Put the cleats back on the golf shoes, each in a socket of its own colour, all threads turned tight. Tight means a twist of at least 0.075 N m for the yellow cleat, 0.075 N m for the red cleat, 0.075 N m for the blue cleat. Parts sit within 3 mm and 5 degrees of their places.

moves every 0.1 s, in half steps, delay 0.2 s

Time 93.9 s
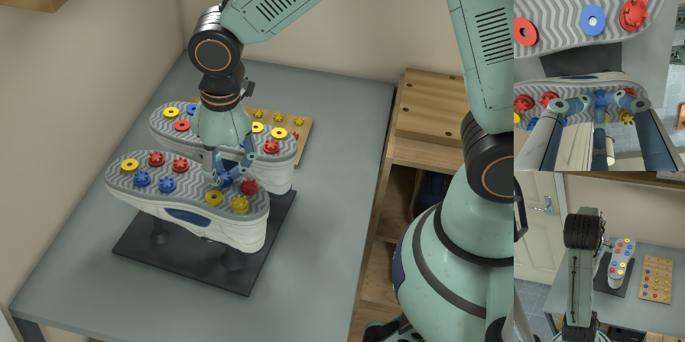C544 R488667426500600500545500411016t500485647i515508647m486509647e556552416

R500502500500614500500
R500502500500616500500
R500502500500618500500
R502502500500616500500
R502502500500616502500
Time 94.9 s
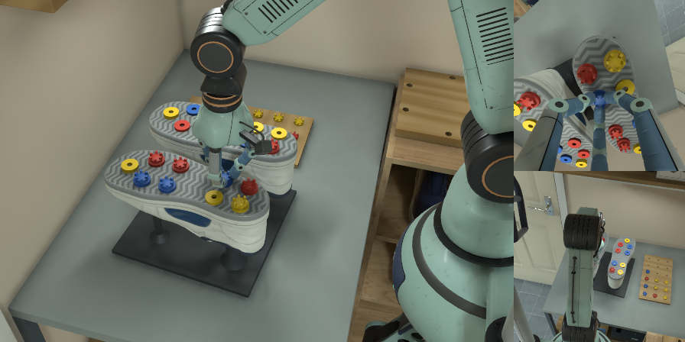C544 R488668426500600500400500497016t500485647i515508647m486508647e556552416

R500502498500592502500
R500502498498580500500
R500502498498564500500
R500502498500552500500
R498502498500544500500i489497496m507491496
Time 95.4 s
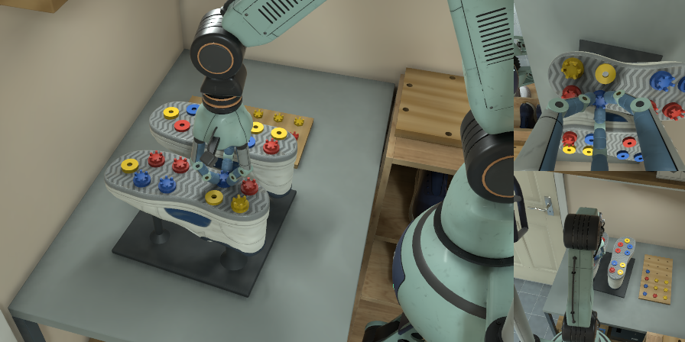C544 R489668426500600500433500575016t500485647i516507647m487510647e556552416

R498502498500538500500
R498500500500528500500i488499496m506490496
R498500500500518500500
R498502498500514500500
R500500500500496500500
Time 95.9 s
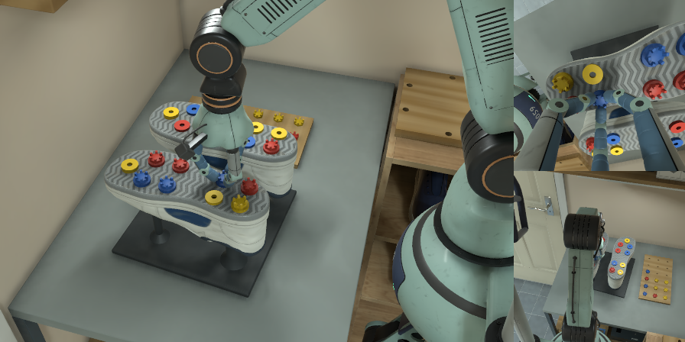C544 R489668426500600500462500593016t500485647i516506647m487510647e556552416

Ri487500495m506489495
hold
hold
hold
Rt500505498i493500497m504494497
R500496500t500501500i499500500m501499500
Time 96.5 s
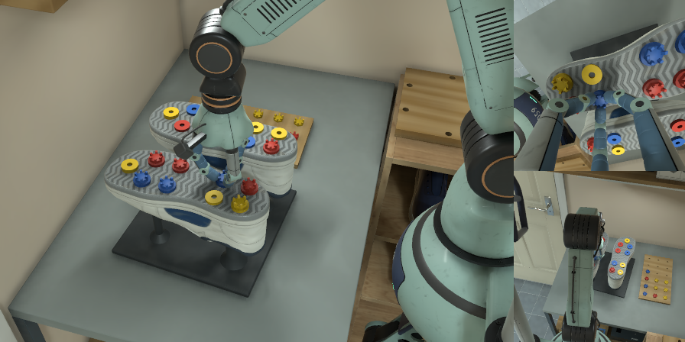C544 R489668426500600500461500592016t500485647i516507647m487510647e556552416

R500484500t500498500i501501500m498501500
R500474504500500500500t500496500i503502500m497502500
R505472520500490500500t500491499i506504499m493503499
R510476541500478500500t500493500i504503500m495502500
R518478573500468500500
R524478599500462500500t500499500i500501500m499499500
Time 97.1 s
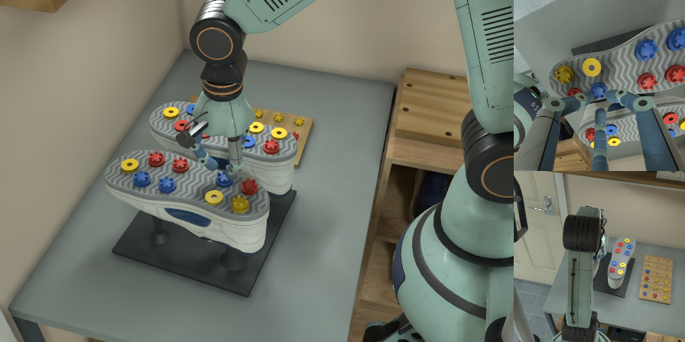C544 R490662432500600500451500587030t500477647i521510647m481513647e559550417

R525482613500458498500m499499500
R523488619502452498500
R517496621502448500500
R513504623502444500500
R503518620502442500500
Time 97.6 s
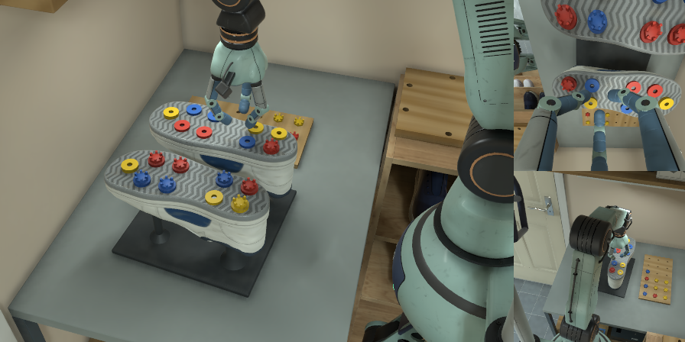C544 R496658463500600499419500558031t500476647i520511647m480512647e560551424

R495530618502438500500
R484548611502436498500
R474566598502436498500
R464584578502436500500
R460598562502434502500
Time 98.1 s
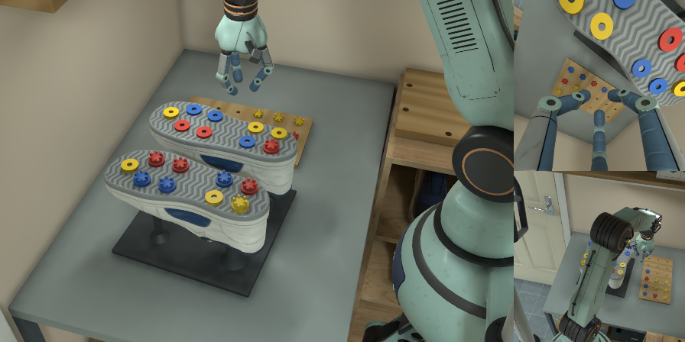C544 R492670493501600499400501504031t500476647i520511647m480512647e548561442

R461608546502436502500
R466614532502438500500
R477612519502442500500
R489604511502446502500
R494580504500454502500
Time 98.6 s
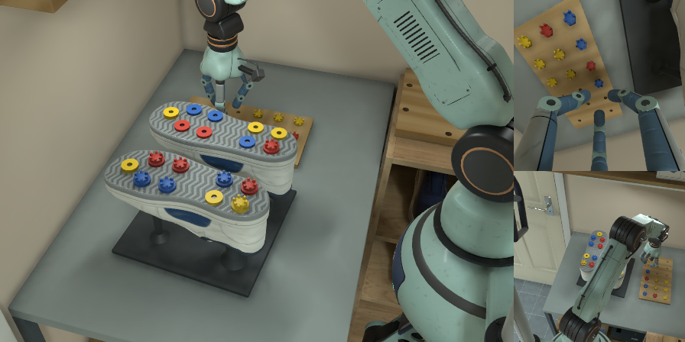C544 R484699503501600500414500449031t500476647i520511647m480512647e534581456

R498552502500462502500
R500526500502478502500
R500510498502492500500
hold
hold
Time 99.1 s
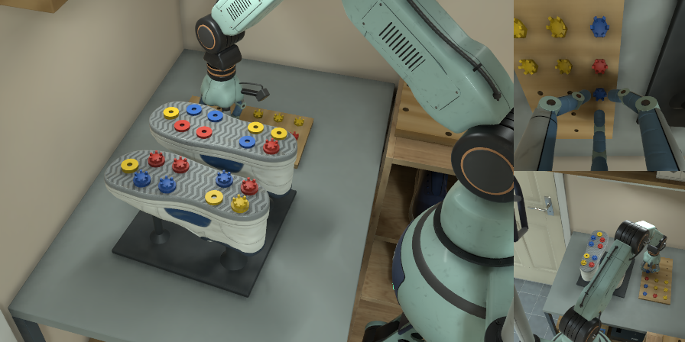C544 R483709503500600500428500431031t500476647i520511647m480512647e531588459

R500512500
R502526500
R500526500
R500518500
R500510498
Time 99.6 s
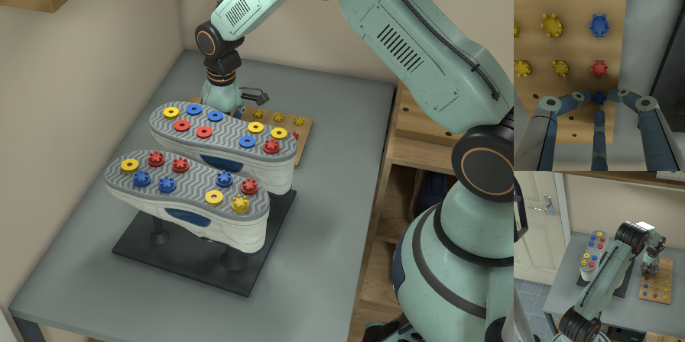C544 R483713503500600500428500431031t500476647i520511647m480512647e529590460

hold
Ri500501500
Rt500501499
Rt500506499i495498500m505497500
Rt500506500i496498500
Ri496498500
Rt500504500i496498500m505497500
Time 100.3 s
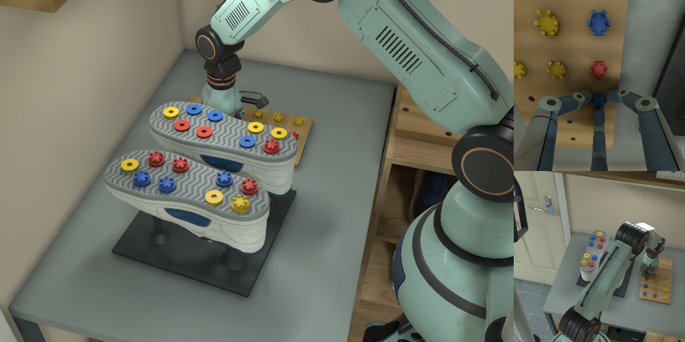C544 R483714503500600501428500431024t500481646i518510647m482510647e529591460

Rt500505500i496498500m505498500
Rt500501500i495498500m503499500
Ri494497500m500500499
Rt500503499i498499499m503498499
R500502500t500506498i497498498m506497498
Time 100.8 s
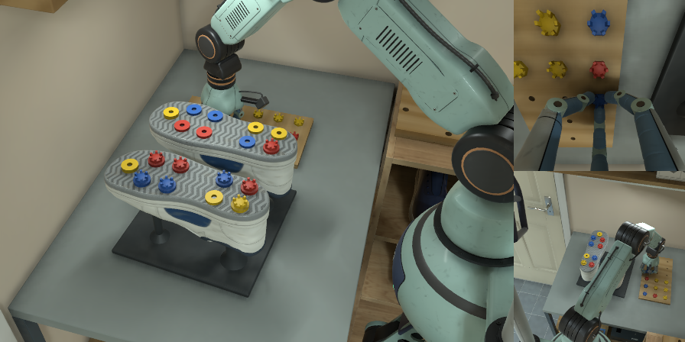C544 R483713503500600500428500431019t500483647i515508647m485509647e529591460

R500490502
R500470502
R500440498500490500500t500504498i496498498m505496497
R502418496498478498500
R504398492498470498500
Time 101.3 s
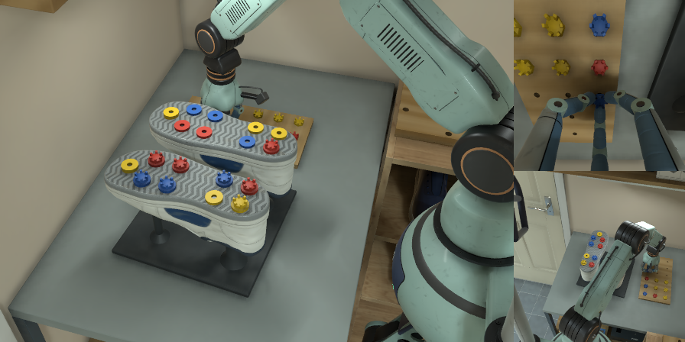C544 R483707503500600500430500429017t500484647i515508647m486509647e531587459

R503388486500464500500
R506384474500460500500
R510390461500458498500
R515396445500454498500
R520408429498454498500
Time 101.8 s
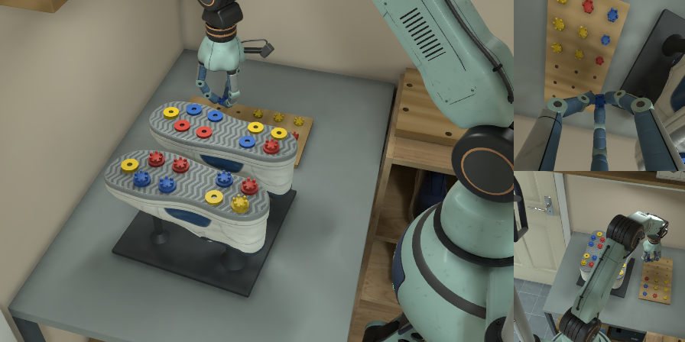C544 R485677497500600500458500409017t500484647i515508647m486509647e541570448

R523426413498452498500
R526444400500452498500
R528466390500454500500
R530484388498456500500
R528500394498458498500
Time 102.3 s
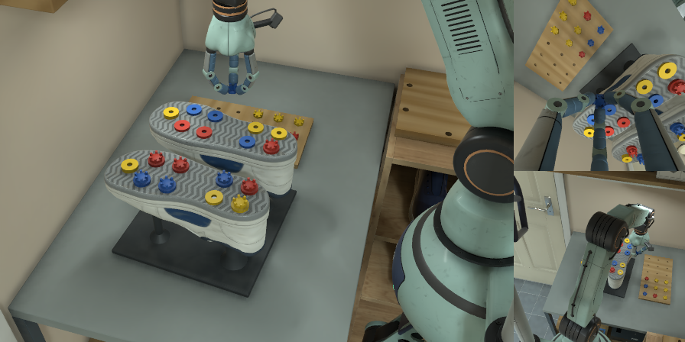C544 R492659473500600501501501400017t500484647i515508647m486509647e555555430

R525512404498462498500
R518518431498468498500
R512518459498474500500
R505512482498486500500
hold
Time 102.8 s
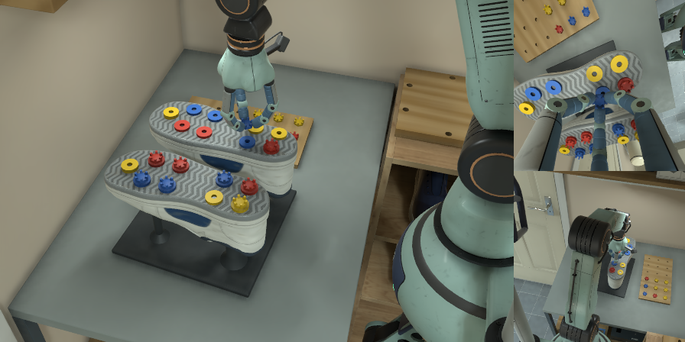C544 R498662451500600501534501406017t500484647i515508647m486509647e562550421

hold
Rm504495498
R500504500t500505498i494497498m506494497
R498516502t500507497i492496496m508493495
R496526502m509493495
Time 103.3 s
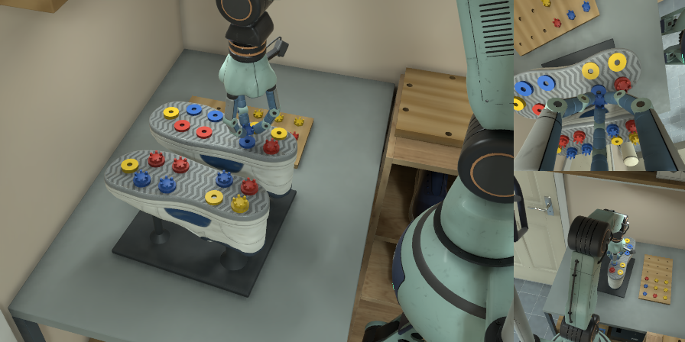C544 R498663451500600500536500407017t500484647i515508647m486508647e562550421

R498526502
R500516500500504500500
R500508500500520500500
R500502500500540500500
R500502500500574500500
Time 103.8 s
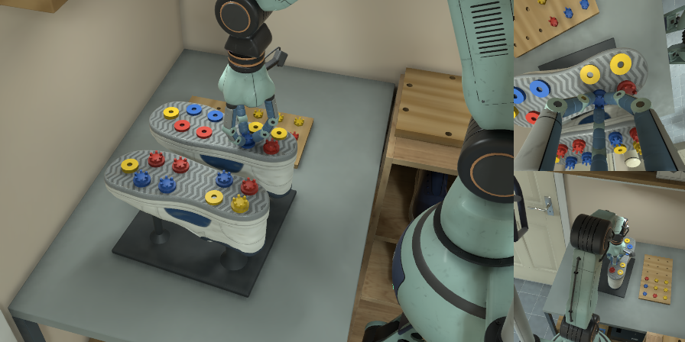C544 R498668451501600500530500405016t500484647i514508646m486508647e559551423

R500502500500602500500
R500502500500612500500
R500502500500614500500
R500502500500618500500
R500502500500616500500
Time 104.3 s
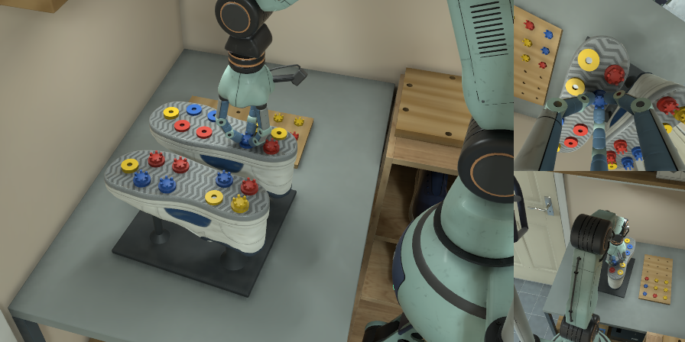C544 R498668451501600499444500417016t500484647i514508646m486508647e559551423

R500502500500616500500
R500502500500616500500
R500502498500618500500
R500500498500616500500
R500500498500612500500
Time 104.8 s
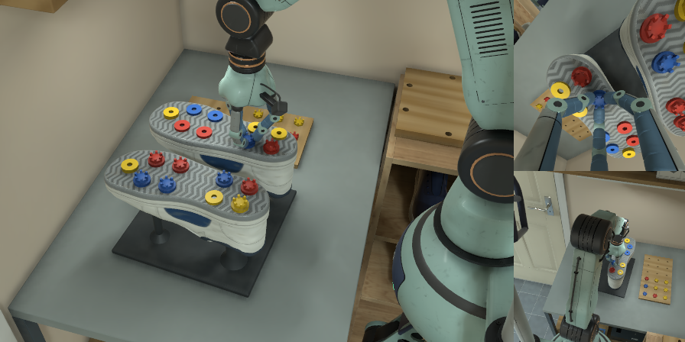C544 R498668451500600499401500512016t500484647i514508646m486508647e559551423

R500502498500606502500
R500502498500594502500
R500500498500582500500
R500500498500564500500
R500502498500552500500
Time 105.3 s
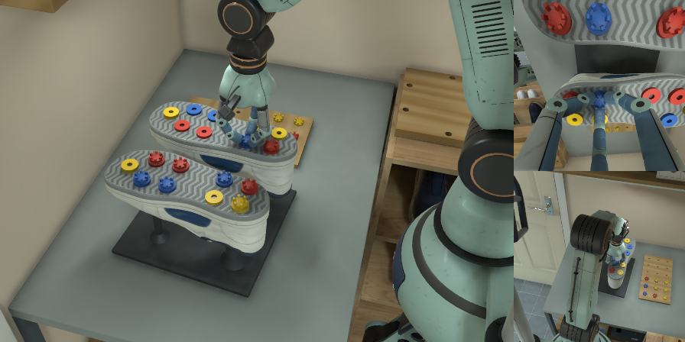C544 R498668451499600500450500586016t500484647i515507646m486509647e559551423

R500500498500544500500
R498500500500538500500
R498500500500526500500i491499497m506490496
R498500500500518500500
R498500498500514500500
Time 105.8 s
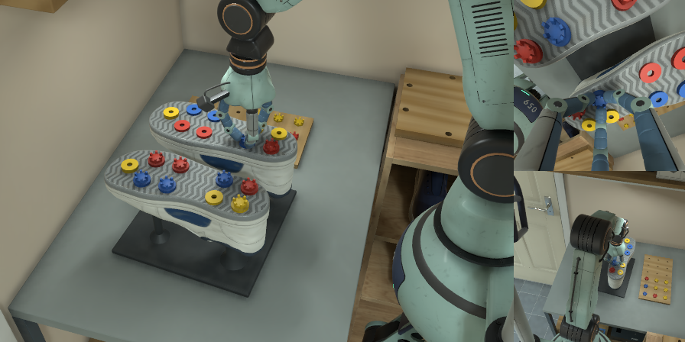C544 R498668451500600500486500599017t500485647i516506646m488510647e559551423

R498500498500512500500i491500497m506489495
R500500500500494500500
hold
hold
hold
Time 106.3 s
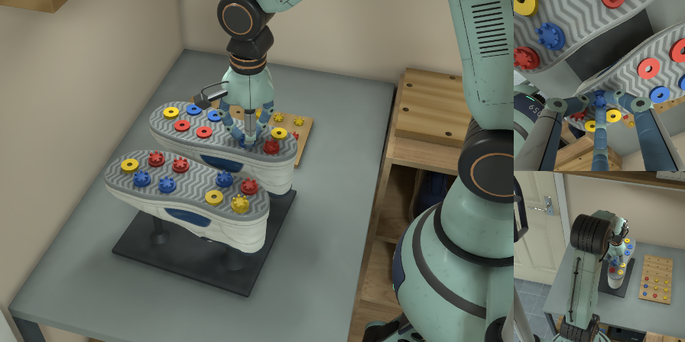C544 R498668451500600500488500599017t500485647i516507647m487510647e559551423

Ri491501497m506489496
Rt500504499i495500499m503494498
R500498500t500499500i500499500m501500500
R500492500t500498500i502501500m498501500
R500480500t500496500i503502500m496502500
R501464514500490500500t500493499i505504499m494502499
R502452536500470500500t500494500i503503500
R504458570500452500500t500497500i502503500m496500500
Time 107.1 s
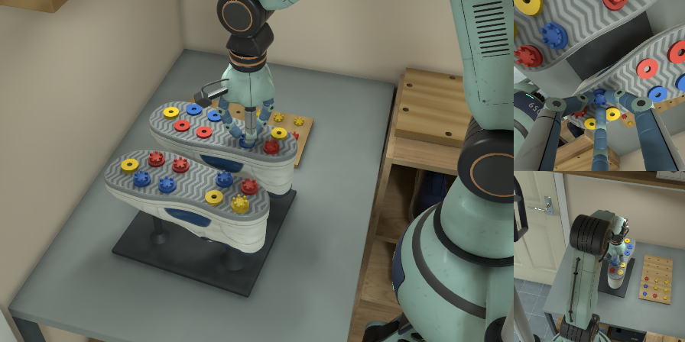C544 R498664452500600500485500599024t500480647i519509647m484512647e561550422

R508482604500438498500
R509510622500428498500i500501500
R507538624500422500500
R509560620502416500500
R509572614502410500500
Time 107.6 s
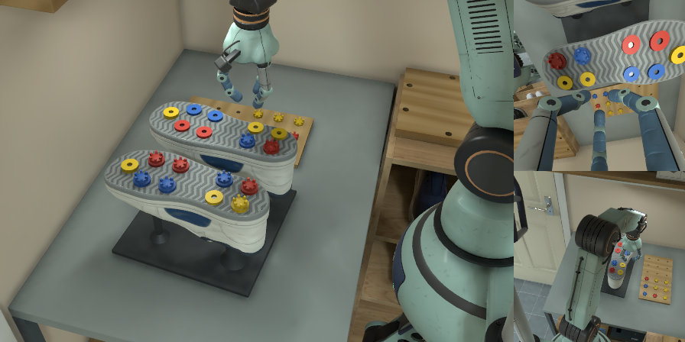C544 R499660475500600499439501579030t500477647i520511647m480512647e557554432

R508582606502408500500
R508590602502408500500
R508596596502410500500
R505598592502414502500
R505600586502418502500
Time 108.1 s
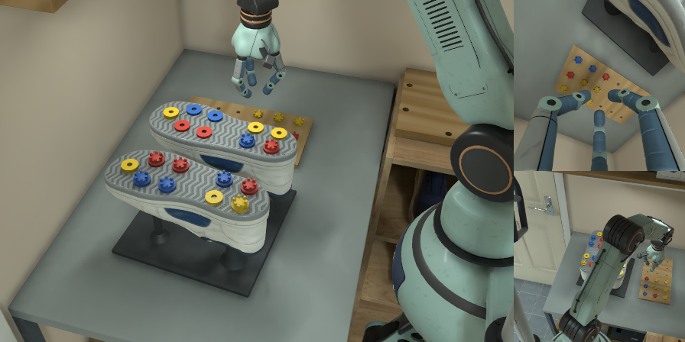C544 R502681504500600499400500508030t500477647i520511647m480512647e546569454

R506598576502424500500
R503586560502432500500
R502564540502442502500
R501540520502460502500
R500516508502482500500
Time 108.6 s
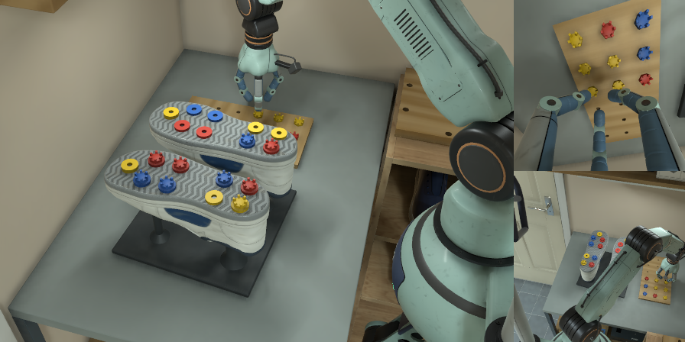C544 R503707525500600499422499437030t500477647i520511647m480512647e541589471

R498504502502494500500
hold
R500500498
R500506498
R500520498
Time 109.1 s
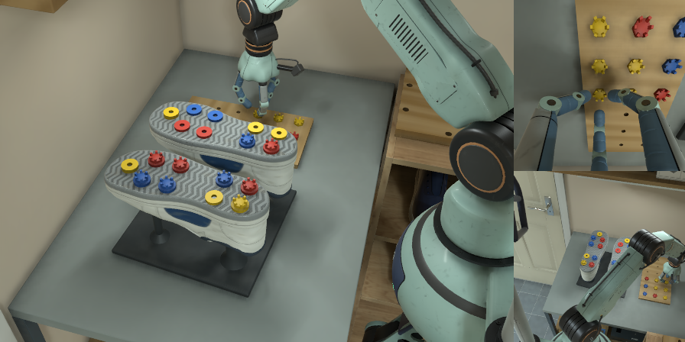C544 R503709526500600500428500431030t500477647i520511647m480512647e541590472

R500526498
R500522498502500500500
R500512500
hold
hold
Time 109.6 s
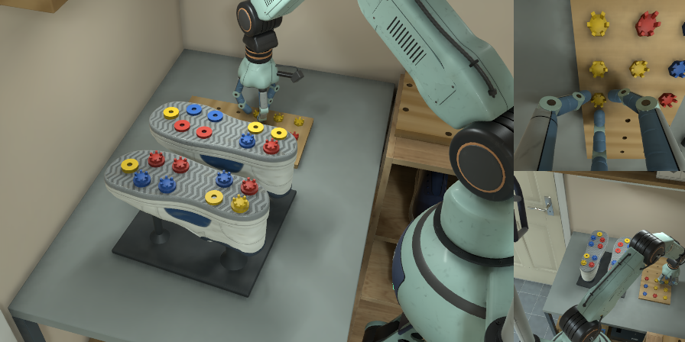C544 R503713526500600501428500431030t500477647i520511647m480512647e539593473

Rt500506500i496498500m505497500
hold
Rt500506500i496498500
Rt500506500i496498500m505497500
Rt500506500i496498500m505497500
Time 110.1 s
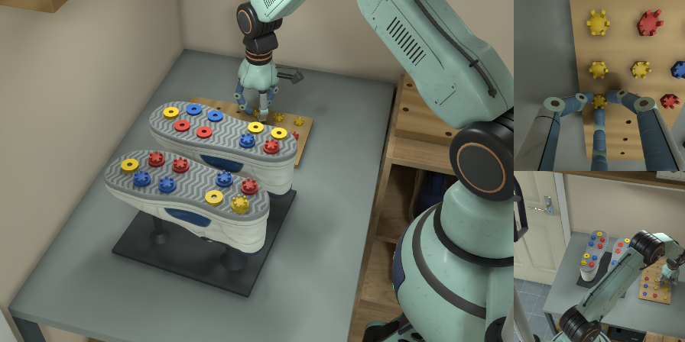C544 R503714526500600501428500431021t500483647i517510647m484509647e539593473

Rt500500499i496498500m501499499
Rt500503498i498499499m503498498
Rt500505497i496498498m505496497
R500494500t500506498i497498498
R500480500
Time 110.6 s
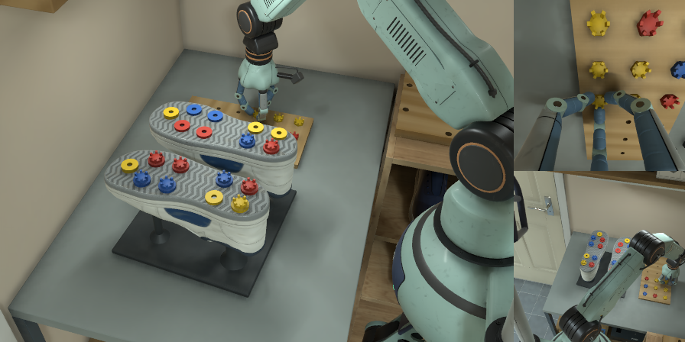C544 R503713526500600501428501431017t500484647i515509647m485509647e540593473

R500456494500494500500
R497428482500486500500
R494408466500478500500
R491398448498472500500
R488396433498468498500
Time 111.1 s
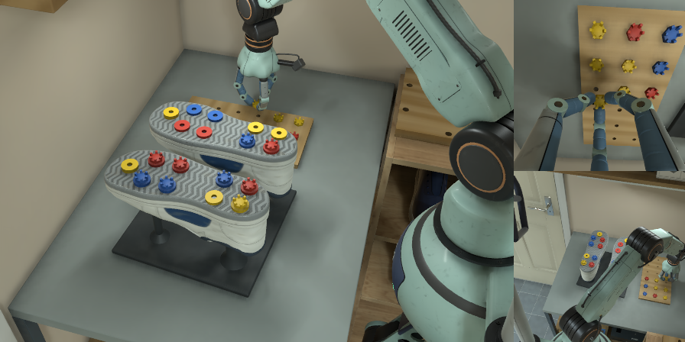C544 R502699522499600501435501424017t500485647i515509647m485509647e542582466

R486402425500464498500
R483408415498462500500
R482414405498460500500
R482424399498458498500
R482432395498456498500
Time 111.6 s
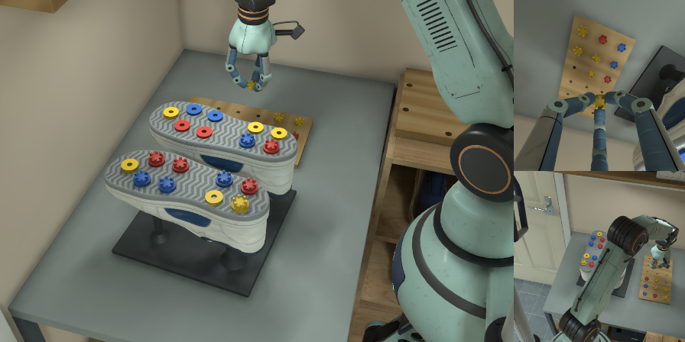C544 R499673501499600501463501407017t500485647i515509647m485509647e549564447

R480442391498454498500
R479452387498454500500
R479462381498454500500
R479470379498454498500
R477480377498456498500
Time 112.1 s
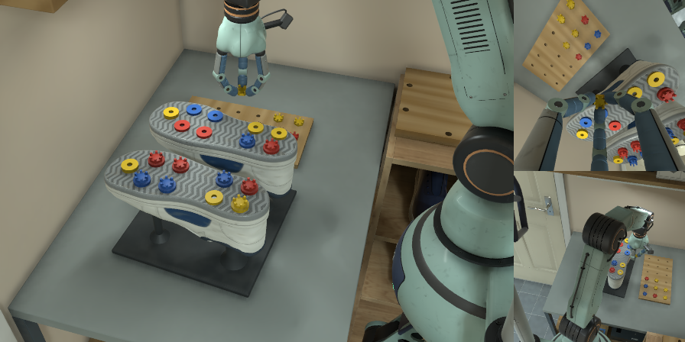C544 R493657467500600501509501400017t500485647i515509647m485509647e557553428

R477488375498456500500
R477498373498458500500
R477508377498462500500
R477516381498464500500
R480524389498466500500
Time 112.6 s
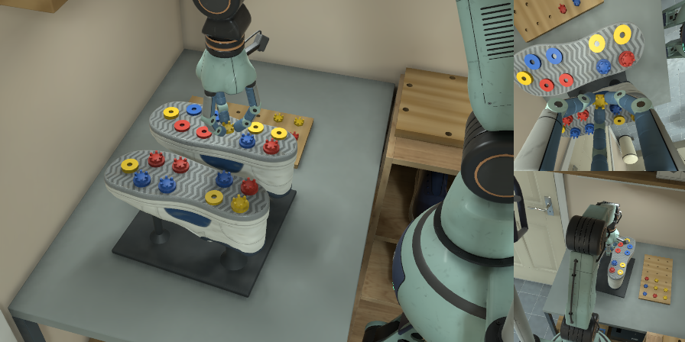C544 R488656434500600501547501412017t500485647i515509647m485509647e561550418

R483528409498470500500
R488526439498474500500
R494520466498482500500
R497510488498492500500
hold
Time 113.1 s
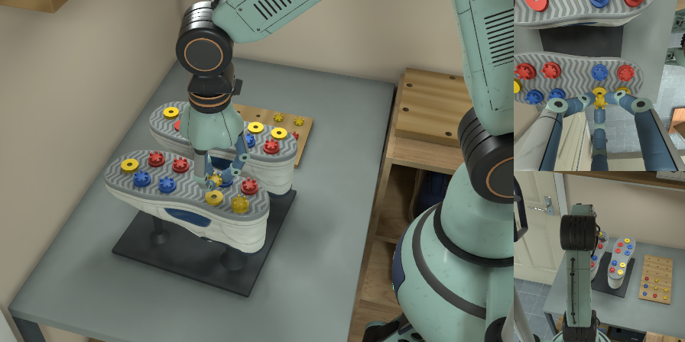C544 R485662416500600501565501424017t500485647i515509647m485509647e557551413

R500500500i496497498
hold
R500508500t500507497i493495496m508495496
R498522502i492495496m509494496
R496528502
R498522500
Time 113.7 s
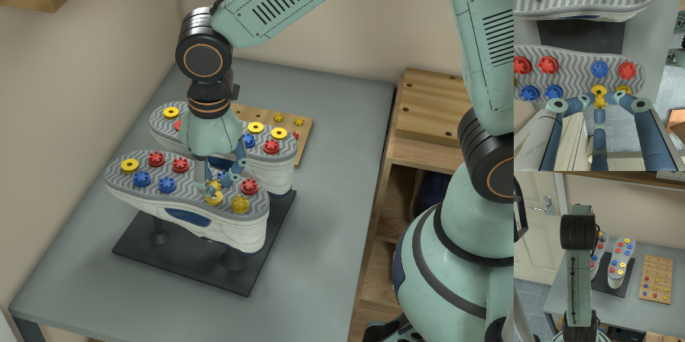C544 R485663416500600500566500425017t500485647i515508646m486509647e555552413

R500514500500510500500
R500504500500528500500
R500500500500558500500
R500502500500590502500
R502502500500608502500
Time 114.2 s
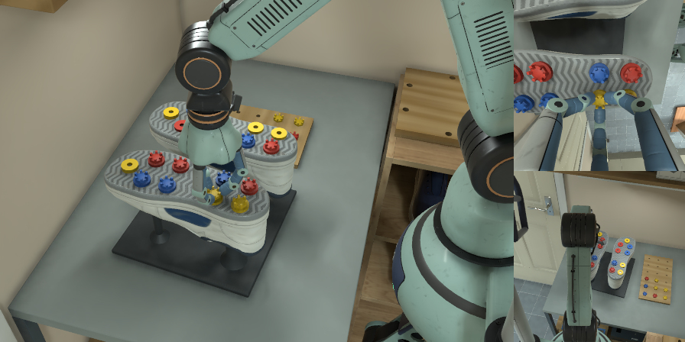C544 R484667416500600500553500415016t500485647i515508646m486509647e553553413

R502500500500616500500
R502502500500616500500
R502502500500618500500
R502500498498618500500
R500502498498618500500m507493496
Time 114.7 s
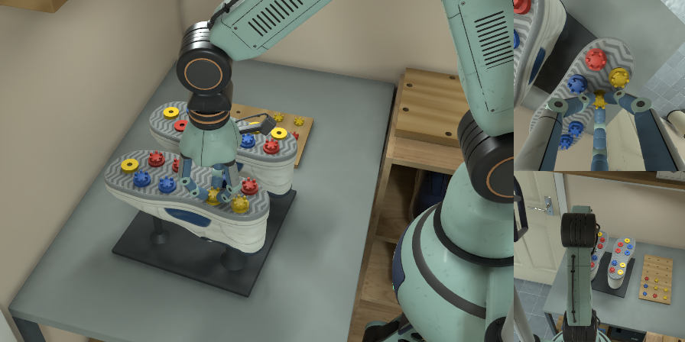C544 R485668416500600500456500410016t500485647i515508646m486509647e553553413

R500502498500616500500
R500500498500616500500
R500500498500614500500
R500500498500612500500
R500500498500600502500
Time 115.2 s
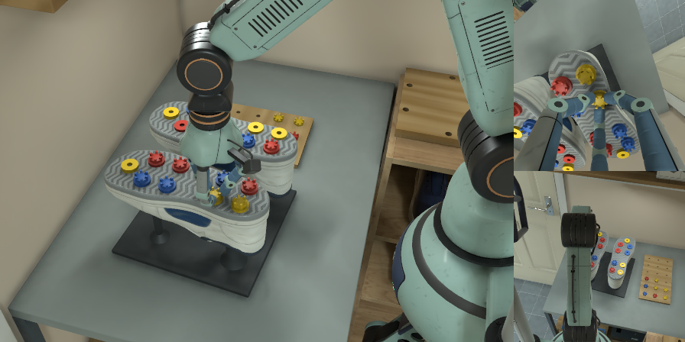C544 R485668416500600500400500498016t500485647i514508646m486508647e553553413

R500500498500586502500
R500500498500572500500
R500500498500558500500
R500500498500546500500i491498496m507491495
R500500498500540500500
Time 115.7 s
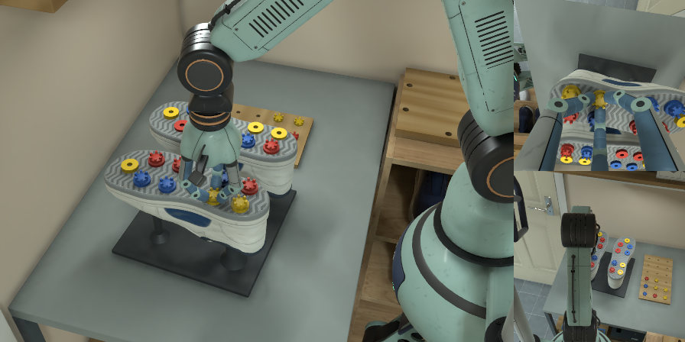C544 R485668416500600500433500575016t500485647i515507646m487510647e553553413

R498500498500532500500
R498500498500522502500
R500500500500516502500i490500496m505489495
R500500500500514500500
R500500500500500500500
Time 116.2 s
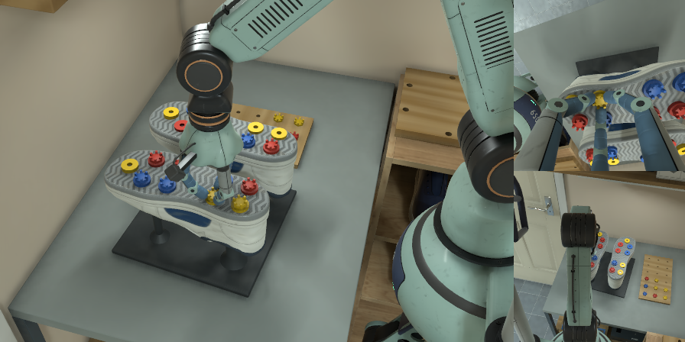C544 R485668416500600500454500589017t500485647i515507646m487511647e553553413

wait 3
Ri489501496m505489496
Ri491499496m506491496
Rt500503499i495500499m502495499
R500498500t500499500i501500500m499500500
R500490500t500497500i502501500m498501500
R500478500t500496500i503502500m496502500
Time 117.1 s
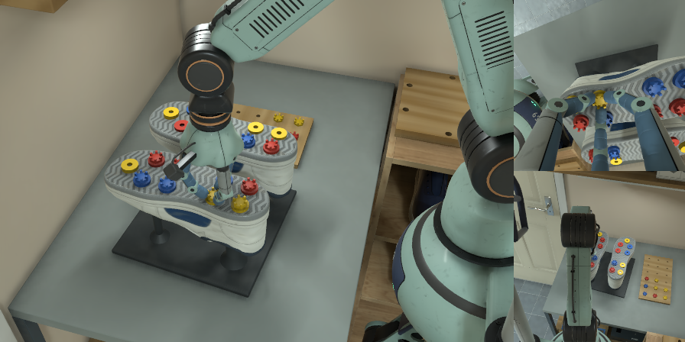C544 R485668416500600500455500589017t500485647i516507646m487511647e554553413

R503462516500492500500t500492499i505504499m494502499
R507450544500480500500t500494500i503503500m495501500
R511450578500468500500m497500500
R516458607500460498500i500501501m499499500
R519472625502454498500
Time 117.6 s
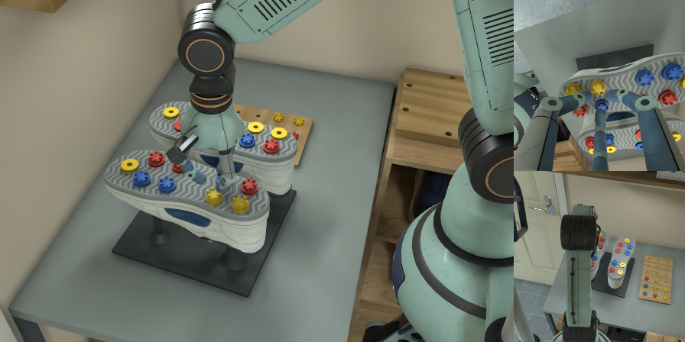C544 R486659422499600500446500584030t500477647i520510646m481513646e560550415

R520484633502450500500i499501500
R522498633502446500500t500501500
R522512635502444498500
R520526631502442498500
R520538629502440498500
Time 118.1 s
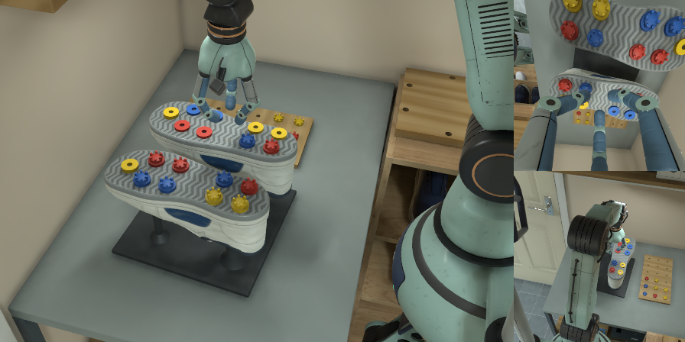C544 R491654456499600500414499552030t500477647i520511646m480512646e559551424

R519550623502438500500
R519564617502438500500
R518578609502440500500
R516590601502440500500
R513602587502442500500
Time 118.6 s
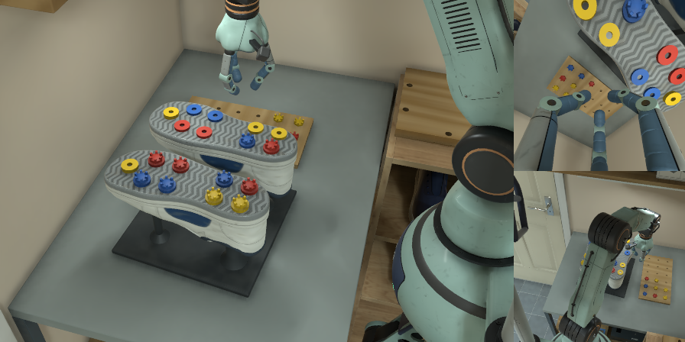C544 R496666490500600499400500498030t500477647i520511646m480512646e550561442

R510614576502444500500
R507616558502450500500
R507620544502452500500
R506602528502458502500
R503574512502464502500
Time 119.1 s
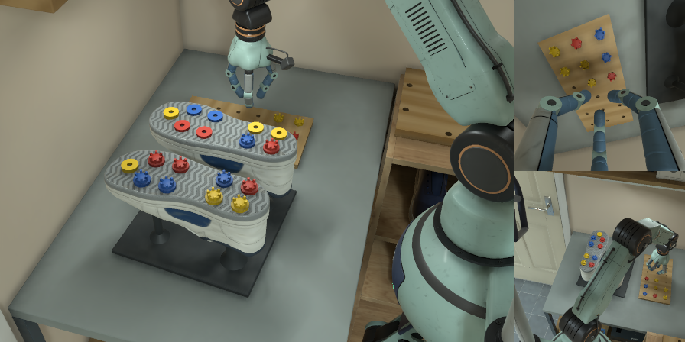C544 R499695510500600499414500449030t500477647i520511646m480512646e541579461

R500542502502476500500
R498518500502490500500
hold
hold
R500502500
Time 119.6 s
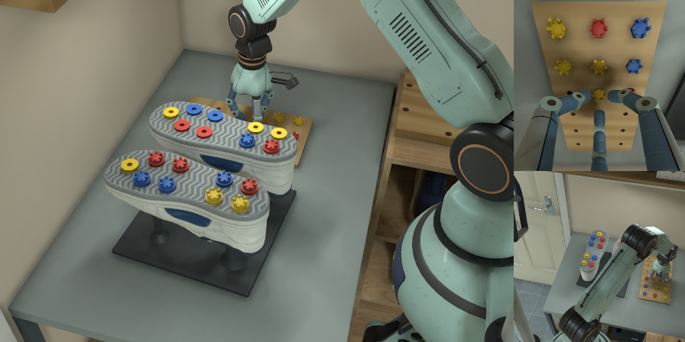C544 R499708513500600500428500431030t500477647i520511646m480512646e538585465

R500514500
R500526500
R500526500
R500518498
R500508498
